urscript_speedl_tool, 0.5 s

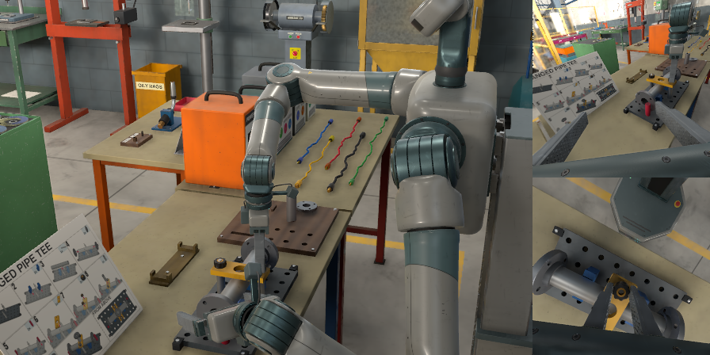R -27 862 1496, 0 100 0, 2 0 -100, 31. L -105 725 1090, -42 41 81, 89 0 46, 128. Base. Camera 986, 0 38 92, 100 1 0

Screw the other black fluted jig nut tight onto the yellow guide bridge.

speedl(in_tool([0.001, -0.001, 0.002, 0.00, 0.00, 1.52]), a=5) # right
rq_move(213) # right
speedl(in_tool([0.000, 0.000, 0.000, 0.00, 0.00, 0.00]), a=5) # left
rq_move(0) # left
set_base([0.000, 0.000, 0.000])
